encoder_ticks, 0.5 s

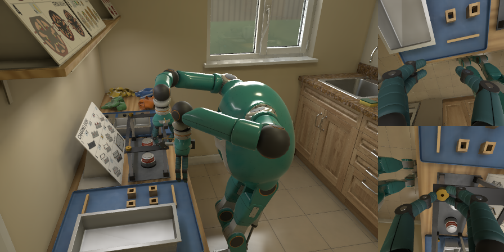R joints 111 24 -72 84 -79 93 -104, 411 88 186, 0 1 -100, 99 14 0, 15, tips 0 -16 145, 12 17 146, -12 16 146. L joints 86 98 -60 122 -72 93 -58, 360 342 199, 0 1 -100, -25 -97 -1, 57, tips 0 38 145, 12 -37 147, -12 -37 147. Torso joints 474. Base. Camera 456 1148 775, -13 -89 -43, -99 15 -1
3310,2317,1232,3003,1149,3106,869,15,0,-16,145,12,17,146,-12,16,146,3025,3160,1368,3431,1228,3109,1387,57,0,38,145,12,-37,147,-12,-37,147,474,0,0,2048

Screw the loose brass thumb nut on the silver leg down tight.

3350,2320,1180,2995,1191,3065,1610,0,0,10,130,12,-6,136,-12,-5,136,3024,3161,1368,3431,1228,3108,1386,58,0,38,145,12,-38,147,-12,-37,147,474,0,0,2048
